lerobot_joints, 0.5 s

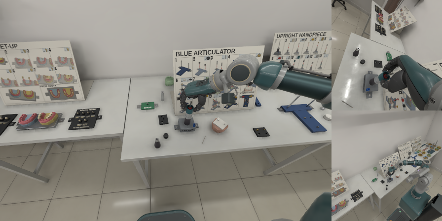R joints 109 68 -108 118 107 -47 -19, 470 -142 135, 4 4 -100, 46 89 6, 21, tips 15 29 125, 24 65 126, 6 65 125, -10 43 56, -22 42 51. Torso joints 562. Base. Head -6 49. Camera 130 -12 520, 65 -6 -75, -10 -100 0
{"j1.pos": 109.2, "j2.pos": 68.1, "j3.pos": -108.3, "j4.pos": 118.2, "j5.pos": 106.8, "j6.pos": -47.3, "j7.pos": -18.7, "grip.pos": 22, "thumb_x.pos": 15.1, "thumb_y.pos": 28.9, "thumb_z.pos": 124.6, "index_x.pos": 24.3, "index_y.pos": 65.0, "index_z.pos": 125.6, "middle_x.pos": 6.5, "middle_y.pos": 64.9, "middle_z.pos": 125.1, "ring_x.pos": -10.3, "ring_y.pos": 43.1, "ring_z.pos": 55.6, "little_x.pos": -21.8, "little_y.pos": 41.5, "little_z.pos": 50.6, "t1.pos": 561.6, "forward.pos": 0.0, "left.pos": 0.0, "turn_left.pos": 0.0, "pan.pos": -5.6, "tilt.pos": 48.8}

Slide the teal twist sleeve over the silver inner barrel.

{"j1.pos": 108.4, "j2.pos": 68.2, "j3.pos": -108.5, "j4.pos": 118.3, "j5.pos": 106.0, "j6.pos": -46.5, "j7.pos": -18.7, "grip.pos": 6, "thumb_x.pos": 17.1, "thumb_y.pos": 43.7, "thumb_z.pos": 120.6, "index_x.pos": 22.7, "index_y.pos": 56.8, "index_z.pos": 123.7, "middle_x.pos": 6.3, "middle_y.pos": 59.7, "middle_z.pos": 123.2, "ring_x.pos": -10.6, "ring_y.pos": 42.8, "ring_z.pos": 55.8, "little_x.pos": -21.3, "little_y.pos": 41.5, "little_z.pos": 50.6, "t1.pos": 561.6, "forward.pos": 0.0, "left.pos": 0.0, "turn_left.pos": 0.0, "pan.pos": -5.6, "tilt.pos": 48.8}
